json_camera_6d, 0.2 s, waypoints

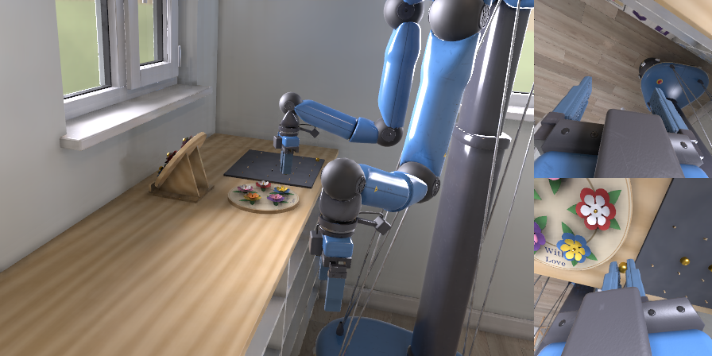R 63 -29 1633, -6 94 35, -25 -35 90, 14. L 119 211 925, -6 94 35, 0 -35 94, 94. Base. Camera 603, 6 -94 -35
{"right": {"position": [0.063, -0.029, 1.633], "rotation": [-0.966, 0.033, -0.256, -0.251, -0.353, 0.902], "gripper": 0.014}, "left": {"position": [0.119, 0.211, 0.925], "rotation": [-0.998, -0.057, -0.020, 0.001, -0.346, 0.938], "gripper": 0.094}, "base": [0.000, 0.000, 0.000]}

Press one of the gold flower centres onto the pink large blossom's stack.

{"right": {"position": [0.012, -0.021, 1.601], "rotation": [-0.966, 0.030, -0.257, -0.251, -0.348, 0.903], "gripper": 0.007}, "left": {"position": [0.119, 0.211, 0.925], "rotation": [-0.998, -0.057, -0.020, 0.001, -0.346, 0.938], "gripper": 0.094}, "base": [0.000, 0.000, 0.000]}
